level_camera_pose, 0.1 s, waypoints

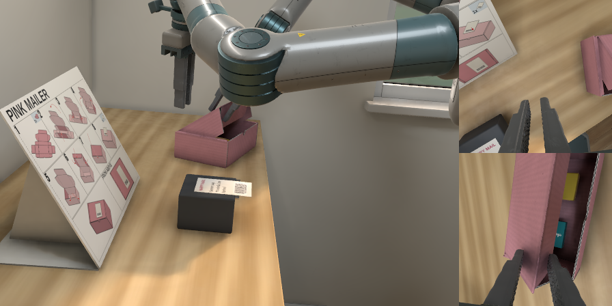R 1 334 1355, -43 88 19, 82 47 -34, 36. L -86 263 1146, -2 99 17, 39 -15 91, 16. Base. Camera 475, 2 31 95, 100 -8 0
R500584589457588519582547466036 L479566537498599517539485591016 B500500500

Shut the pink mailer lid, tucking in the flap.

R503590588442578524572563470035 L479566537497599517539486591016
